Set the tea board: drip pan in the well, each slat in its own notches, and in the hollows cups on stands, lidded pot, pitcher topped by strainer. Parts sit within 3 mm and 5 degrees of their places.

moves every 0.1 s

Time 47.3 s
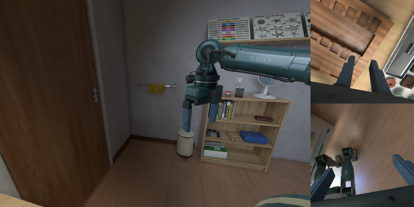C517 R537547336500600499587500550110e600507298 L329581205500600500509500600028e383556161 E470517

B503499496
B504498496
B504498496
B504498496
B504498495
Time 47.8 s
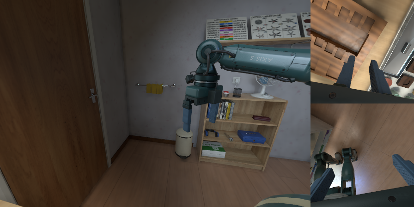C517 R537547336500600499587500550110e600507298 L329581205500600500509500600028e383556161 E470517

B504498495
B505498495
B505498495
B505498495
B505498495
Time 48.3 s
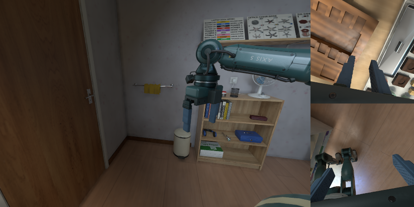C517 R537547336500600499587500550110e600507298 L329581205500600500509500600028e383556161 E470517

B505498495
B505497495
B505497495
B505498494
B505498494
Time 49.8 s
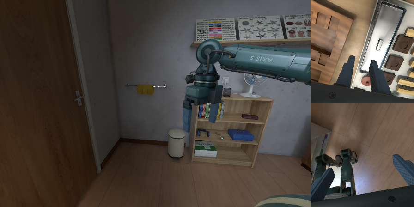C517 R537547336500600499587500550110e600507298 L329581205500600500509500600028e383556161 E470517

B503498497
B503499497
B503499497
B502499497
B502499498
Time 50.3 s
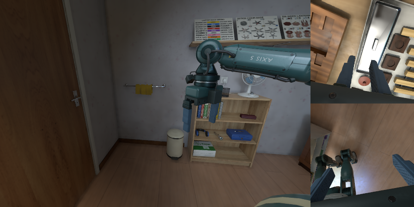C517 R537547336500600499587500550110e600507299 L329581205500600500509500600028e383556161 E470517

B502499498
hold
hold
B501500499
hold
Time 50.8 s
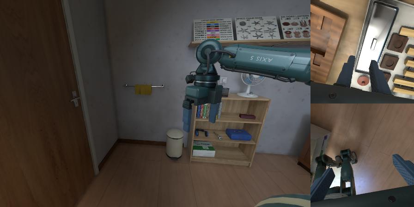C517 R537547336500600499587500550110e600507299 L329581205500600500509500600028e383556161 E470517

B502499498
B506497493
B511495489
B509496491
hold
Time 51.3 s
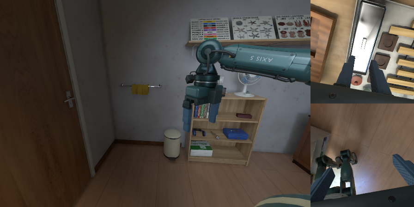C517 R537547336500600499587500550110e600507298 L329581205500600500509500600028e383556160 E470517

hold
hold
hold
hold
hold
E503500
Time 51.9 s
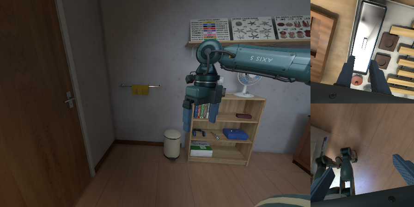C517 R537547336500600499587500550110e600507299 L329581205500600500509500600028e383556162 E470517

E516502
E539504
E569508
E598511
E624514
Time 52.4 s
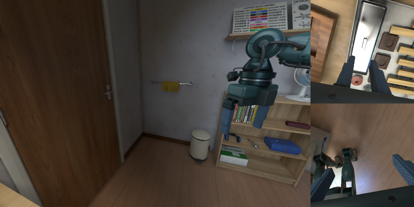C519 R568546320500600499598500521110e617506265 L330580258500600500539500592028e369555200 E488519

E645516
E660517
E668518
E668518
E662518
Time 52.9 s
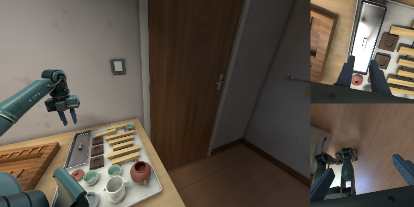C525 R615544236500600500580500439110e605504163 L413578377500600500595500530028e395553310 E537525

E648516
E629514
E603511
E573508
E542505
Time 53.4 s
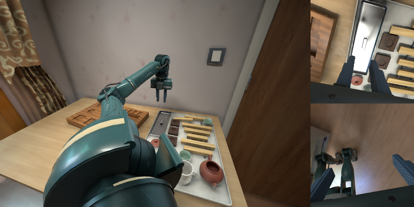C528 R600543170499600500531500405110e550503116 L514576400500600500596500471028e461552356 E572528

hold
hold
hold
hold
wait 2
L500506496
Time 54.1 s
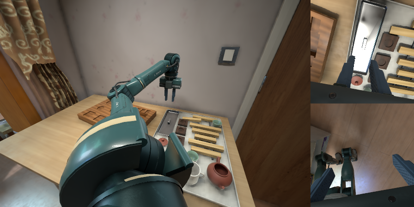C529 R597542166499600500527500404110e545503114 L522576400500600500594500466028e466552358 E575529

L500511493
L500509494
hold
hold
hold
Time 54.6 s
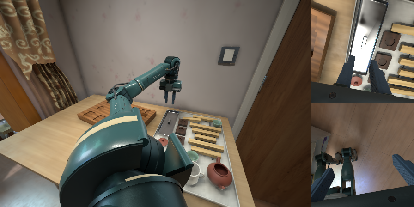C529 R597542166499600500527500404110e545503114 L522579398500600500594500467028e465553357 E575529

L501512501
L502525501
L503534501
L504536501
L503537500e497507498
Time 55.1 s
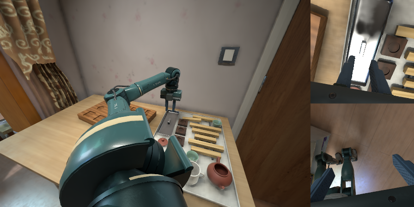C529 R597542166499600500527500404110e545503114 L523595398500600500594500466028e463555356 E575529

L502536500
L501535500
L499535500501500500500e496497499
L499529500
L500520500
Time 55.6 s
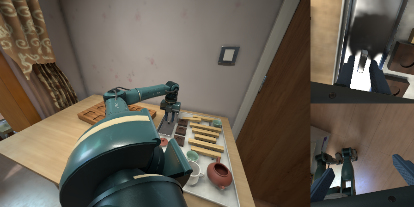C529 R597542166499600500527500404110e545503114 L524612398500600501594501466028e461555356 E575529

L500510500
hold
hold
L500500500500500500472
hold
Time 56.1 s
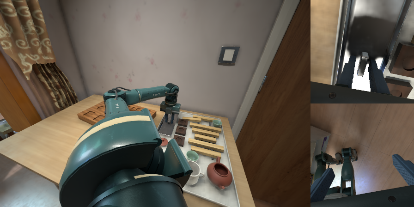C529 R597542166499600500527500404110e545503114 L524614398500600501594500466021e461555355 E575529

hold
hold
hold
hold
L500498500
L500488500
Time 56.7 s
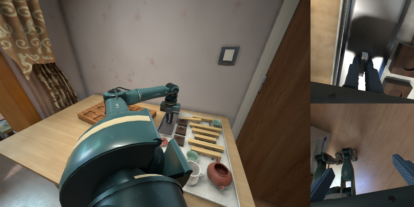C529 R597542166499600500527500404110e545503114 L523613398500600501594500466012e461555355 E575529

L499476500500499500500
L493470502500496500500
L484469504500492500500
L475477507500487499500e489512493
L469486508500483499500
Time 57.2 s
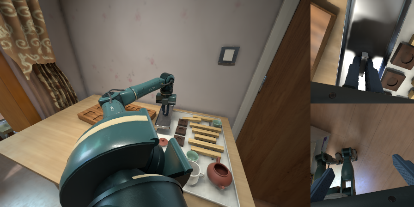C529 R597542166499600500527500404110e545503114 L515599400501600501598499481012e458557354 E575529

L467492509500481499500
L467495508500481500500e484501491
L469496508500481500500e486500492
L470497508500481499500e486498492
L471497508501481499500e485497491
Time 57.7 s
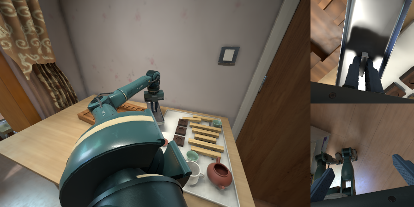C529 R597542166499600500527500404110e545503114 L498597405503600501599497517012e449560349 E575529

L471498508501481500500e486493492
L472498508501481500500e488494493
L472499508500481499500e490501492
L471500508501481499500
L472500508501481499500
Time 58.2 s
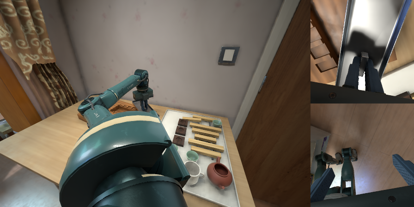C529 R597542166499600500527500404110e545503114 L483597409503600504586495550012e443559344 E575529

L471500507501481500500
L471500508501481500500
L470501508501481500500
L468502509501481500500e496503496
L468503509501482500500e497504496
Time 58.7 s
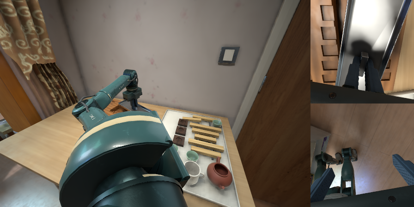C529 R597542166499600500527500404110e545503114 L467598414502600506563494577012e440560341 E575529

L468504508501483500500e497502497
L474505507501486500500e498502498
L480505505501490500500e498500499
L490503503500495500500e500500500
hold
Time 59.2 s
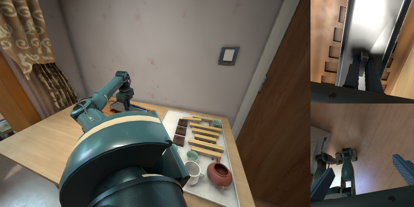C529 R597542166499600500527500404110e545503114 L456600417501600507547493588012e439560340 E575529

hold
hold
L502504501
L503509502
L503510502
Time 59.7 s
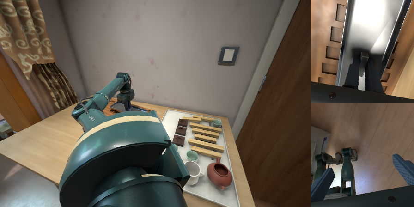C529 R597542166499600500527500404110e545503114 L457602417501600507547493588012e439561341 E575529

L501508500
L501504498501500500500
L501502496500500500500
L501504497498500500500
L500508499496500501500
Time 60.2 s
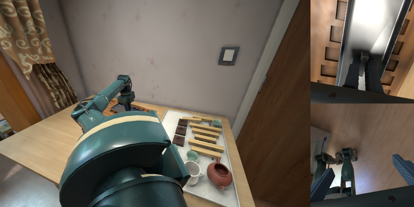C529 R597542166499600500527500404110e545503114 L457606417501600506547495588012e439562340 E575529

L501511501495500501500
L500513502496500501500
L500512501
L500510500
L500507500
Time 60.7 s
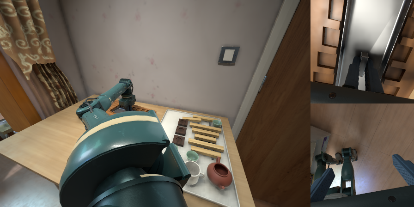C529 R597542166499600500527500404110e545503114 L457612417500600501547499588012e442562343 E575529

L500504500
L500502500
hold
hold
L500501500500500500510
hold
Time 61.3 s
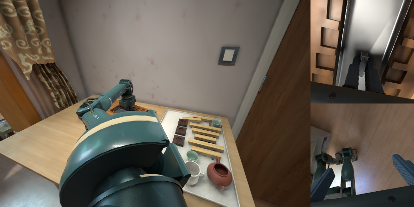C529 R597542166499600500527500404110e545503114 L457613417500600501547499588012e442562343 E575529

hold
hold
L500494500
L500484500e500498501
L505478500e502497503
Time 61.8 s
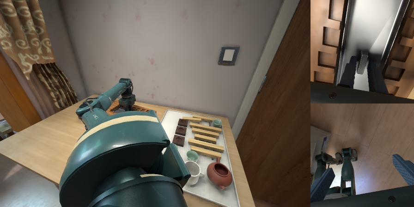C529 R597542166499600500527500404110e545503114 L457612417500600501547499588022e442561343 E575529

L515477499
L529481497500499500512
L542487496500498500500
L550491495
L552494495500499500500e515498511
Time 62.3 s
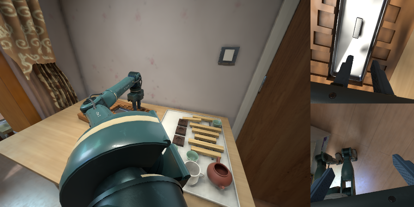C529 R597542166499600500527500404110e545503114 L475601415500600501546499589034e445559346 E575529

L552496494500498500500e518499513
L553496495
L553497495499498500500
L553497495500498499500
L552498494500498499500
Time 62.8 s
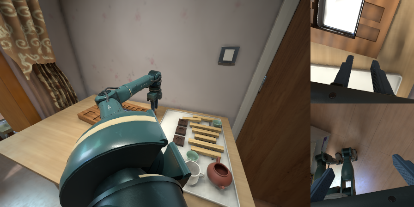C529 R597542166499600500527500404110e545503114 L503599412499600501542499591034e456555353 E575529

L552499494500498500500
L554499495500498500500
L552499495500497499500
L552499495
L552500496500498500500
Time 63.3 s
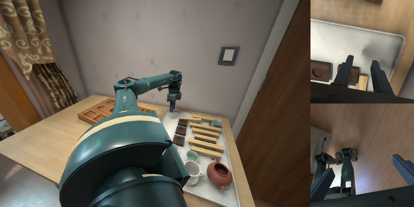C529 R597542166499600500527500404110e545503114 L529599409500600501539499592034e474546360 E575529

L553500495500498500500
L552500495500498499500e544483502
L552501495501498499500
L552500496501498500500
L552503495500498500500
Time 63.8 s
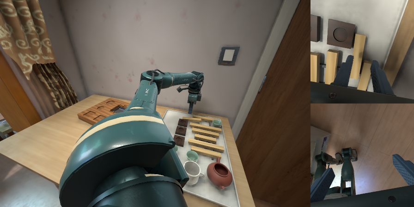C529 R597542166499600500527500404110e545503114 L560600406499600501535500594034e500538361 E575529

L551503496
L543505497501499500500
L533506497501499500500
L520505499
hold
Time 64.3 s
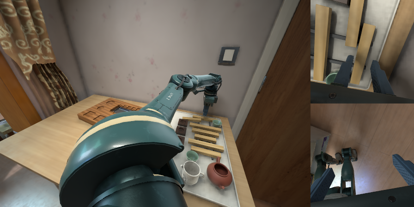C529 R597542166499600500527500404110e545503114 L581603404499600501533500594034e524541354 E575529

hold
L499500500
L500500500
L501506499
L501516497
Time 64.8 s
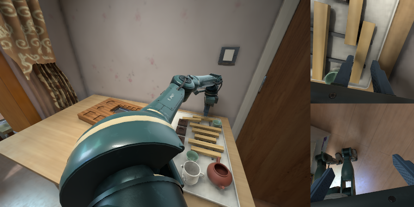C529 R597542166499600500527500404110e545503114 L581603404500600501533499594034e524541354 E575529

L501521497
L500519499500500499500
L500513500
hold
hold
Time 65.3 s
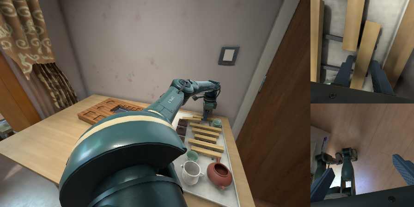C529 R597542166499600500527500404110e545503114 L581612403500600501533499594034e524545354 E575529

L500500499500500500479
L500500500
hold
hold
L500498499
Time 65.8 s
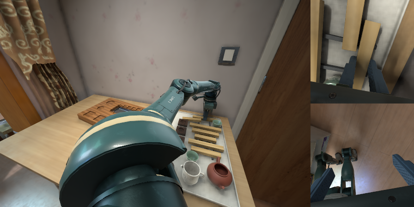C529 R597542166499600500527500404110e545503114 L581612403500600501533499594023e524545354 E575529

L500491499
L500484500
L500482500
L498484501500501500500
L489487501499504501500
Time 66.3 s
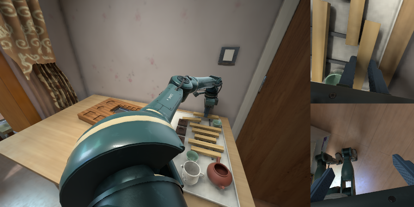C529 R597542166499600500527500404110e545503114 L581605403500600501533499594023e523541355 E575529

L479488501499507500500
L465491502500512500500
L454493503500517500500
L452496503500519501500
L453497503500519501500
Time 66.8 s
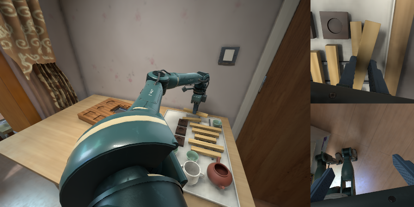C529 R597542166499600500527500404110e545503114 L562600405500600501556499583023e500539361 E575529

L455498503499519501500
L455499503499520501500
L457499503500520500500
L459499503500519500500
L458499503500519501500
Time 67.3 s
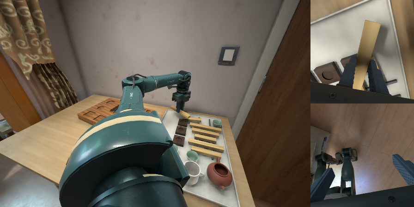C529 R597542166499600500527500404110e545503114 L538599407500600502582499557023e477544361 E575529

L458500503500519501500
L460500503500519500500e471518490
L460500503500520500500
L460501502501520501500
L459501503501519501500
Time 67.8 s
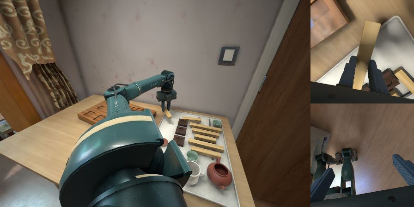C529 R597542166499600500527500404110e545503114 L516599408500600503597500524023e461553356 E575529

L458501503500519500500
L458501503500520500500
L457501504501520501500e479512486
L457501504501519501500e481511486
L455502504500519500500e482509486
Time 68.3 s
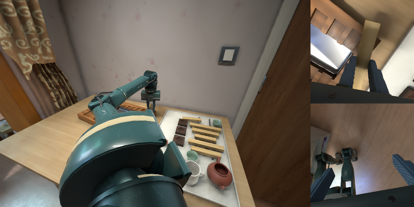C529 R597542166499600500527500404110e545503114 L495599410500600504600500492023e449559348 E575529

L453503504500520500500e482505486
L453504503500519500500e482503485
L453504503501518501500e484502487
L462506503501514501500e488502489
L473507503500510500500
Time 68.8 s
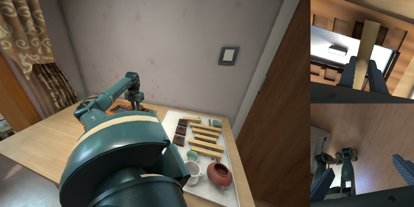C529 R597542166499600500527500404110e545503114 L470601412501600504591500459023e440561341 E575529

L486504501500505500500
hold
hold
hold
hold
L501501500
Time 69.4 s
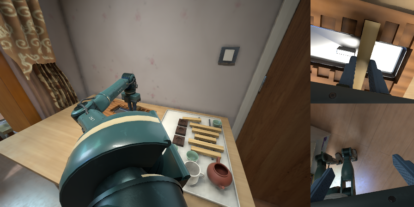C529 R597542166499600500527500404110e545503114 L465603413502600504588500453023e439561340 E575529

L501504500
L500506500
L499505499
L499504498
L499503498499500500500
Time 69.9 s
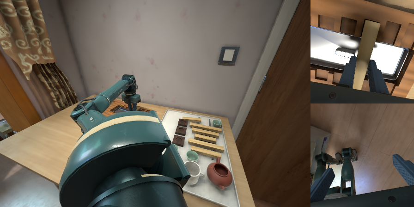C529 R597542166499600500527500404110e545503114 L465604413502600504588501453023e439562340 E575529

L499503498497500501500
L500504499
L500505499497500501500
hold
hold
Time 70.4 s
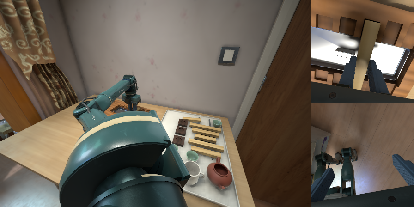C529 R597543166499600500527500404110e545503114 L465605413500600501588500453023e440561341 E575529

hold
L500500500500500500500
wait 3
L500501500500500500510
L500501500500500500505
hold
hold
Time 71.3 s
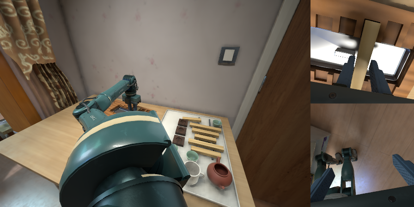C529 R597542166499600500527500404110e545503114 L465606413500600501588500453028e440561341 E575529

L500497500
L500491500
L505487499500502500506
L517489498500506500500
L530492498501510499500
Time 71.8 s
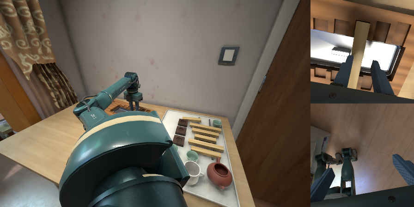C529 R597542166499600500527500404110e545503114 L470601412501600502585500448034e441560342 E575529

L541495497502514498500e508501506
L546498496503517498500e510502508
L546499496503518498500e511499509
L545499496503518497500e511497509
L544500496502518496500e512497509
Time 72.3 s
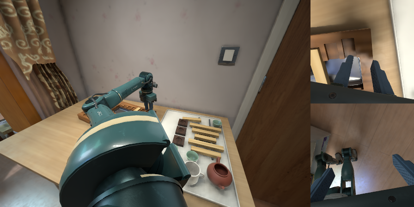C529 R597543166499600500527500404110e545503114 L494600410506600506565501424034e446559346 E575529

L542501496502518497500e513496510
L542500497502519496500e514496510
L541500496502519496500e515496510
L541500496502518496500e516495510
L541501496501518496500
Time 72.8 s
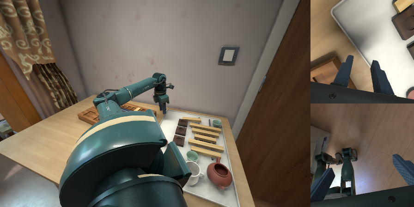C529 R597543166499600500527500404110e545503114 L517601408514599506535500406034e454557352 E575529

L541501496501519496500
L541502496501518496500
L542502496501518496500
L543502496500518496500
L544502495500519496500
